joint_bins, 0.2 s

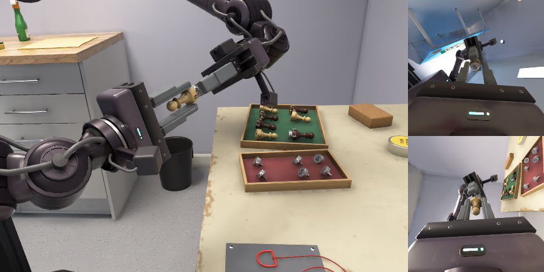R joints 47 7 -71 77 -17 28 -56, 444 286 194, -8 99 14, 17 15 -97, 26. L joints 30 88 -48 93 -28 75 12, 442 317 199, 11 -98 -14, 85 2 52, 31. Torso joints 692. Camera 803 -10 350, -67 61 -43, 69 72 -5

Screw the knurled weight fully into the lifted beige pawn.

140 131 106 128 156 135 58 0 111 130 142 130 136 127 223 72 128
